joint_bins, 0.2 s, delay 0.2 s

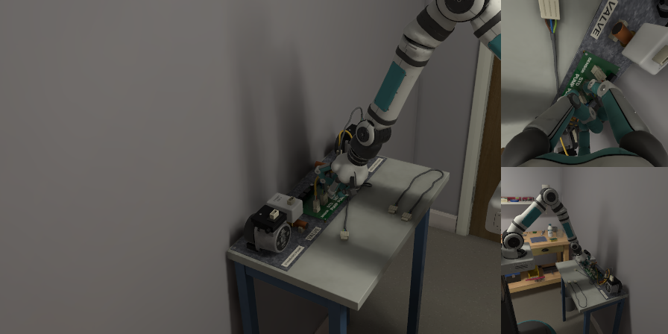R joints -5 38 120 27 -5 3, 605 37 80, 44 0 -90, 81 -43 40, 39, tips 0 28 99, 9 -3 147, 16 22 108, -16 22 108, -17 -5 147. Torso joints 805. Base. Camera -16 1241 1010, 52 -68 -52, -82 -56 -9

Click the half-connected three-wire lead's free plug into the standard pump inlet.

131 128 120 109 154 166 63 128 128 128 128 128 128 128 128 128 128 128 128 128 128 128 128 128 128 128
